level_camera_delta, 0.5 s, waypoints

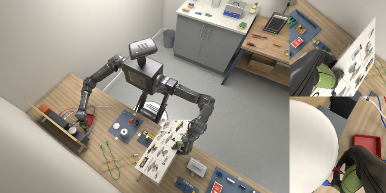R -564 1300 474, 29 83 -48, -69 53 49, 2, tips 18 34 107, 19 55 109, 7 46 62, -10 44 55, -22 42 50. L 119 961 241, -67 72 19, -30 -50 81, 0, tips 22 -46 121, 23 -59 124, 6 -52 122, -10 -43 56, -22 -42 51. Base. Camera 1364, -5 85 53, 100 5 0

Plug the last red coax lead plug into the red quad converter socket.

R493499490500500500498t501520487i505478482m500499501r500499500l500500501 L500499501500500500500t497460467i496526486m498518488r500499500l501501501
